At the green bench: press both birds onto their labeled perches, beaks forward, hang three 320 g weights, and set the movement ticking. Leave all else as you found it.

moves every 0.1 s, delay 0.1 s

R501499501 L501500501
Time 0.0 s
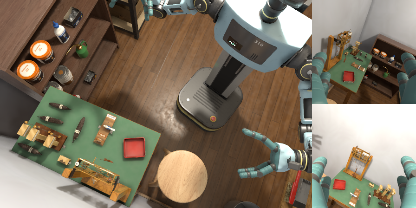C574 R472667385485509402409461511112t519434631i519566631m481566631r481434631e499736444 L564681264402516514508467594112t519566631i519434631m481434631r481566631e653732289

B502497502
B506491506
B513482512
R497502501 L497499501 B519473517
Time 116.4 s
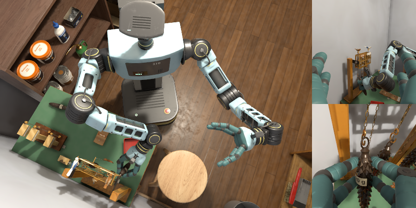C574 R459763249442546433421488559013t519487630i519516631m481517631r481485630e425704305 L547698272404482479479500598112t519566631i519434631m481434631r481566631e581761336

R497507495486500506500
R497507495485500507500
R497507495485500507500
R496506494484500507500
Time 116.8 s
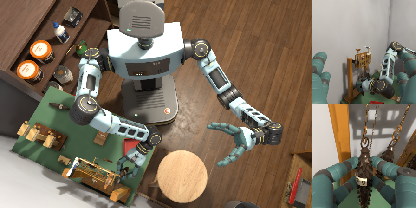C574 R458765246440531426421492561013t519487630i519516631m481517631r481485630e429708304 L547698272404482479479500598112t519566631i519434631m481434631r481566631e581761336

R495505494483500507500
R496504494483500507500
R496504495484500506500
R498502497489500505500
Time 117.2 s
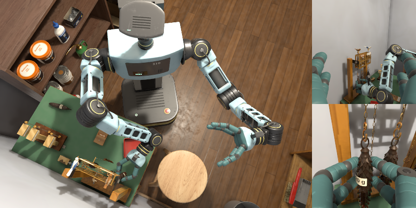C574 R457767243438511422422497562013t519487630i519516631m481517631r481485630e435712303 L547698272404482479479500598112t519566631i519434631m481434631r481566631e581761336

hold
hold
hold
R499500501t500522489i500463475m500462476r500535478
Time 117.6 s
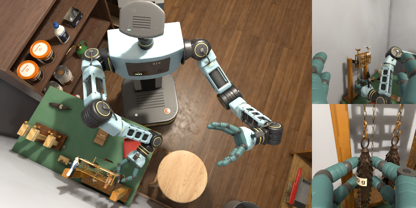C574 R457767243438503422422499562013t519487630i519516631m481517631r481484630e437714303 L547698272404482479479500598112t519566631i519434631m481434631r481566631e581761336

Rt500508497i500486494m500485494r500513495
Rt500499500i500501500m500501500r500499500
Rt500497500i500503500m500503500r500497500
Rt500495500i500505500m500505500r500495500
Rt500491500i500507500m500507500r500493500
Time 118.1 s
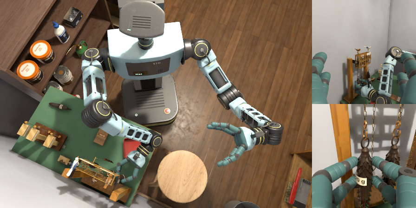C574 R457767243438503422422499562020t519483630i519520631m481521631r481481631e437714303 L547698272404482479479500598112t519566631i519434631m481434631r481566631e581761336

Rm500505500
Ri500503500m500502500r500497501
Rr500499501
Rr500500501
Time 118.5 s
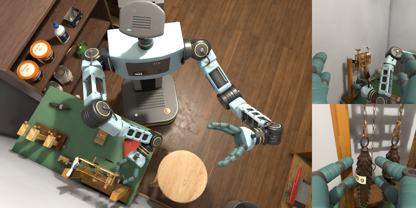C574 R457767243438503422422499562033t519476631i519525631m481525631r481476631e437714303 L547698272404482479479500598112t519566631i519434631m481434631r481566631e581761336

Rr500500499
hold
hold
hold
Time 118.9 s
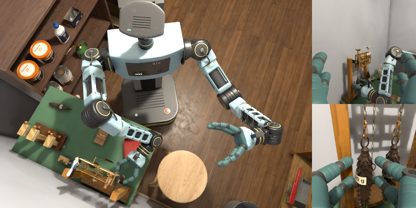C574 R457767243438503422422499562033t519476631i519525631m481525631r481476631e437714303 L547698272404482479479500598112t519566631i519434631m481434631r481566631e581761336

R506499510
R514499520r500500501
R524499532
R527499537501499499500e519499505
R515500534508496494500e500488504
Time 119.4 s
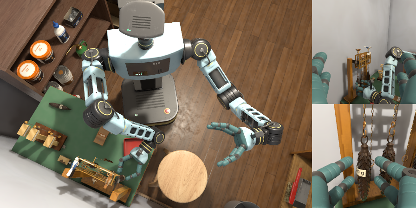C574 R462767250438503422422499562033t519476631i519525631m481525631r481476631e441714304 L547698272404482479479500598112t519566631i519434631m481434631r481566631e581761335

R498503529517492488500
R477509529526490482500
R466513531530489479500
R466514524527491481500
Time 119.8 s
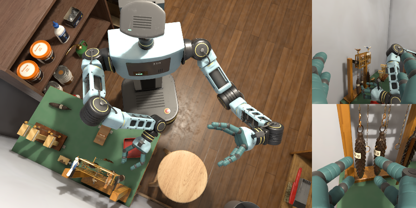C574 R461770260448528420416498554033t519476631i519525631m481525631r481476631e426706304 L547698272404482479479500598112t519566631i519434631m481434631r481566631e581761335

R471512510520494486500
R478510492511497492500
R482508481
R488505483
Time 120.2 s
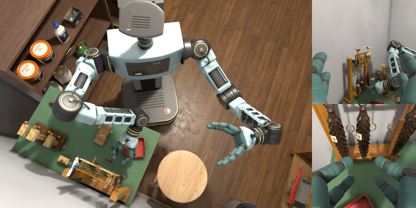C574 R452775263460553425412500547033t519476631i519525631m481525631r481476631e409705307 L547698272404482479479500598112t519566631i519434631m481434631r481566631e581761335

R493502491500500500500
hold
hold
hold
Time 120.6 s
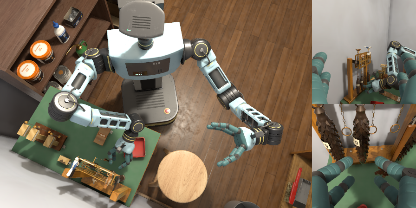C574 R450776259460553425412500547033t519476631i519525631m481525631r481476631e407705307 L547698272404482479479500598112t519566631i519434631m481434631r481566631e581761335

hold
hold
R500500501
R501500501
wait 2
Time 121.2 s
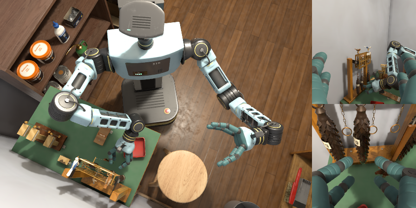C574 R450776259460553425412500547033t519476631i519525631m481525631r481476631e408705307 L547698272404482479479500598112t519566631i519434631m481434631r481566631e581761335

hold
R494499503
R488498505
R483498507
R482499508
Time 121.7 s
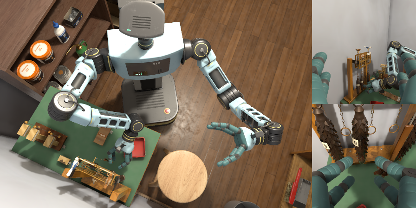C574 R448775260460553425412500547033t519476631i519525631m481525631r481476631e405705308 L547698272404482479479500598112t519566631i519434631m481434631r481566631e581761335

R483499508
R486498509
R494498518
R504498529
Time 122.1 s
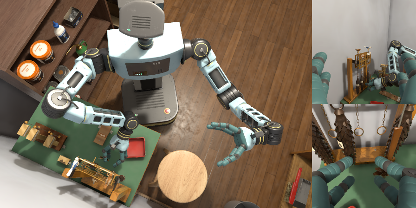C574 R443775262461553425412501547033t519476631i519525631m481525631r481476631e400704310 L547698272404482479479500598112t519566631i519434631m481434631r481566631e581761335

R518497540e522495494
R530496546
R540495545
R544495538e556491493
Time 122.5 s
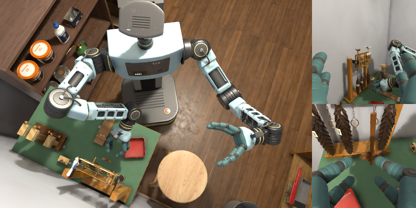C574 R449774276461553425412501547033t519476631i519525631m481525631r481476631e410703308 L547698272404482479479500598112t519566631i519434631m481434631r481566631e581761335

R539497527e555485500
R531498517e545484505
R518499509e527489505
R508499504
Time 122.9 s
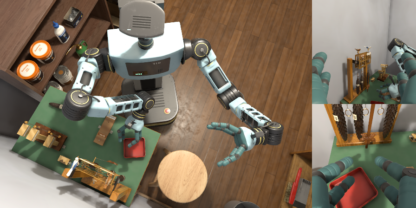C574 R462773285460553425412500547033t519476631i519525631m481525631r481476631e426698308 L547698272404482479479500598112t519566631i519434631m481434631r481566631e581761336

hold
hold
hold
hold
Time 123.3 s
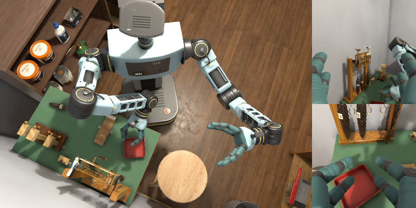C574 R463773285460553425412500547033t519476631i519525631m481525631r481476631e427698309 L547698272404482479479500598112t519566631i519434631m481434631r481566631e581761336

hold
hold
hold
hold
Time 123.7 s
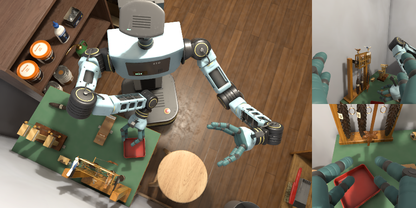C574 R463773285460553425412500547033t519476631i519525631m481525631r481476631e427698309 L547698272404482479479500598112t519566631i519434631m481434631r481566631e581761336

hold
hold
hold
hold
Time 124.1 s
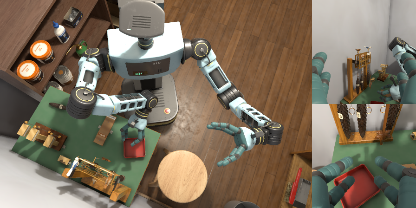C574 R463773285460553425412500547033t519476631i519525631m481525631r481476631e427698309 L547698272404482479479500598112t519566631i519434631m481434631r481566631e581761336

hold
hold
hold
hold
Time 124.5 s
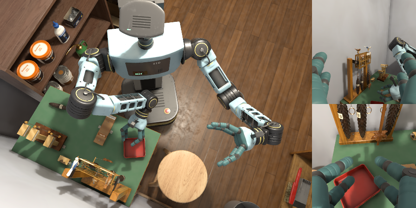C574 R463773285460553425412500547033t519476631i519525631m481525631r481476631e427698309 L547698272404482479479500598112t519566631i519434631m481434631r481566631e581761336

hold
hold
hold
hold
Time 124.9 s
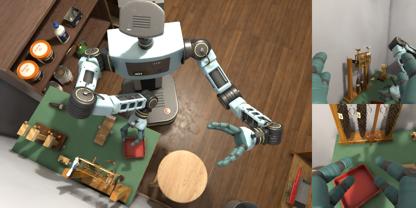C574 R463773285460553425412500547033t519476631i519525631m481525631r481476631e427698309 L547698272404482479479500598112t519566631i519434631m481434631r481566631e581761336

hold
hold
hold
hold
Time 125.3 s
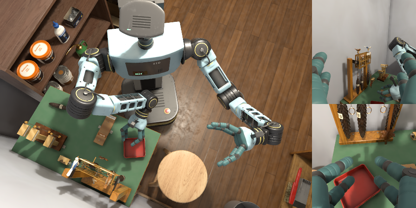C574 R463773285460553425412500547033t519476631i519525631m481525631r481476631e427698309 L547698272404482479479500598112t519566631i519434631m481434631r481566631e581761336

hold
hold
hold
hold
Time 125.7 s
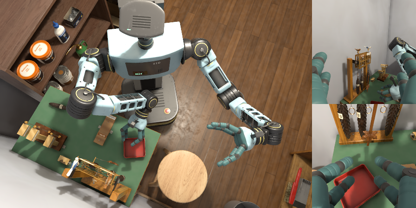C574 R463773285460553425412500547033t519476631i519525631m481525631r481476631e427698309 L547698272404482479479500598112t519566631i519434631m481434631r481566631e581761336

hold
hold
hold
hold
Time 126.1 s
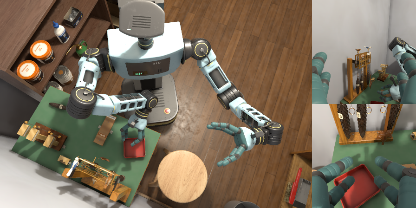C574 R463773285460553425412500547033t519476631i519525631m481525631r481476631e427698309 L547698272404482479479500598112t519566631i519434631m481434631r481566631e581761336

hold
hold
hold
hold
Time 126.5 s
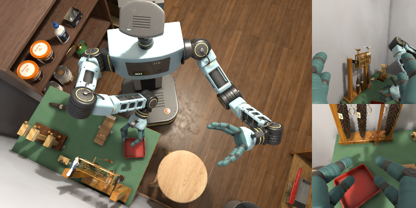C574 R463773285460553425412500547033t519476631i519525631m481525631r481476631e427698309 L547698272404482479479500598112t519566631i519434631m481434631r481566631e581761336

hold
hold
hold
hold
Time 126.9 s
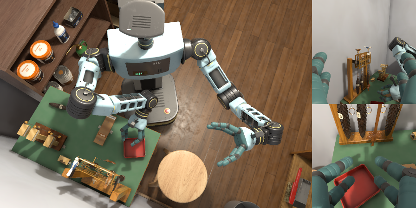C574 R463773285460553425412500547033t519476631i519525631m481525631r481476631e427698309 L547698272404482479479500598112t519566631i519434631m481434631r481566631e581761336

hold
hold
hold
hold
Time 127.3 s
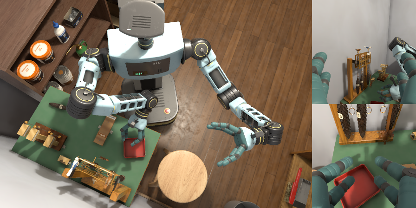C574 R463773285460553425412500547033t519476631i519525631m481525631r481476631e427698309 L547698272404482479479500598112t519566631i519434631m481434631r481566631e581761336

hold
hold
hold
hold
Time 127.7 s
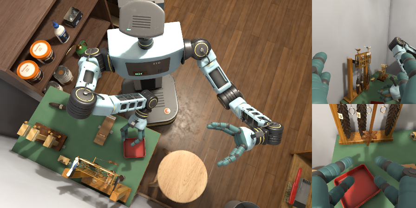C574 R463773285460553425412500547033t519476631i519525631m481525631r481476631e427698309 L547698272404482479479500598112t519566631i519434631m481434631r481566631e581761336

hold
hold
hold
hold
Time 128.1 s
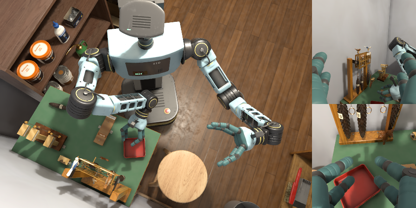C574 R463773285460553425412500547033t519476631i519525631m481525631r481476631e427698309 L547698272404482479479500598112t519566631i519434631m481434631r481566631e581761336

hold
hold
hold
hold
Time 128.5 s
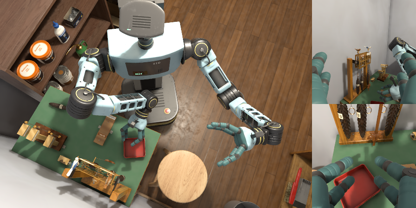C574 R463773285460553425412500547033t519476631i519525631m481525631r481476631e427698309 L547698272404482479479500598112t519566631i519434631m481434631r481566631e581761336

hold
hold
hold
hold
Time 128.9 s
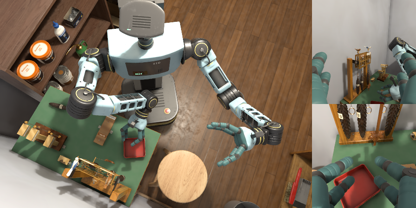C574 R463773285460553425412500547033t519476631i519525631m481525631r481476631e427698309 L547698272404482479479500598112t519566631i519434631m481434631r481566631e581761336

done
